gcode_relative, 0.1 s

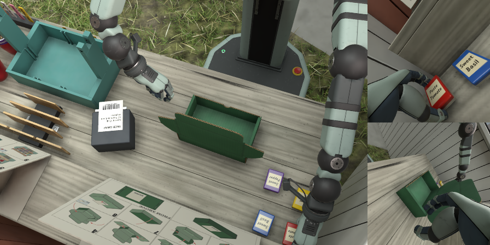R 503 -179 148, 15 -1 -99, 5 100 0, 35, tips 13 15 104, 20 63 105, 5 62 105, -8 34 55. L 735 305 27, 7 0 -100, -100 -5 -7, 60, tips 13 -3 104, 20 -75 105, 5 -75 105, -8 -34 56. Base. Camera 880 149 1111, -30 -22 -93, -36 93 -10

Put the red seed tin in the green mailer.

T1 G91 G1 X0.0 Y0.0 Z0.0 A0.0 B0.0 C0.0 S34.8
T2 G91 G1 X-10.7 Y-5.5 Z11.5 A0.0 B0.0 C0.0 S43.3
T2 M100 (thumb) 0.0 -8.2 -1.0
T2 M100 (index) 0.0 2.6 -0.1
T2 M100 (middle) 0.0 3.6 -0.1
T2 M100 (ring) 1.0 0.0 -2.0
